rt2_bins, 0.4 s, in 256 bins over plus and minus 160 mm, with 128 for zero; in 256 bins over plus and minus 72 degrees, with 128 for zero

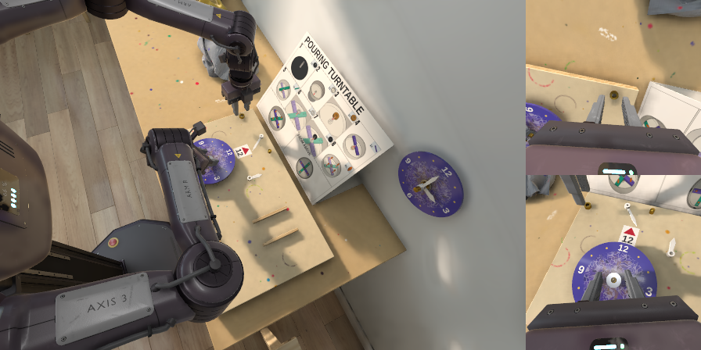R 449 102 60, 52 22 -83, 39 -92 0, 39. L 609 232 65, 0 0 -100, 99 13 0, 31. Base. Camera 390 -301 767, 24 36 -90, 91 -42 7

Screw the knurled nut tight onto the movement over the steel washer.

0 128 117 169 128 128 126 164 130 128 107 128 128 129 183 128 128 128
